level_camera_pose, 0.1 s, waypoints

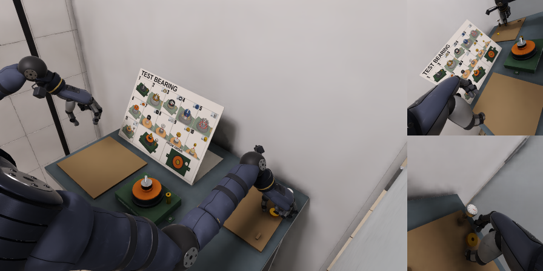R 275 709 534, 1 100 0, 98 -1 -20, 47, tips 15 16 124, 24 78 126, 6 79 125, -10 40 66, -22 39 59. L -370 556 760, 0 100 0, -94 0 -34, 43, tips 15 -18 124, 24 -76 125, 7 -75 125, -10 -40 66, -21 -39 59. Base. Camera 1568, 4 62 79, 100 -6 0
R569677383501600500598499480047t500500500i500500500m500500500r500500500l500500500 L407639440500600500406500466043t500500500i500500500m500500500r500500500l500500500 B500500500

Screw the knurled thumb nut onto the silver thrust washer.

R569679384501600500598499480050t500497500i500498500m500501500r501500500l500500499 Li500501500r500500499
